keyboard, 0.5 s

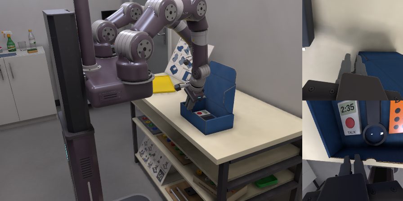R 166 548 1194, -16 91 39, 35 42 -84, 11. L 272 508 1415, 17 94 -29, 35 -33 -88, 12. Base. Camera 635, -2 39 92, 100 4 0

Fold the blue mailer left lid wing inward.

R> f1 L> d4 r2 s39
